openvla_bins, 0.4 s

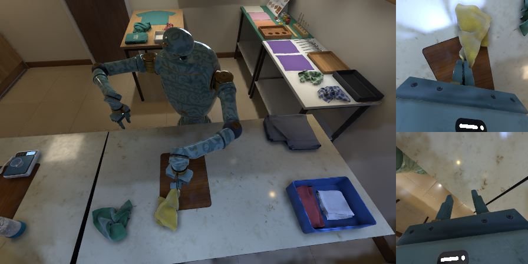R -446 -48 1093, 0 61 79, -42 72 -56, 44. L -89 252 837, -8 74 67, -91 -33 25, 2. Base. Camera 981, -1 -61 -79

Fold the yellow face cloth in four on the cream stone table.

128 128 128 128 128 128 102 121 94 95 100 162 166 2 128 128 128
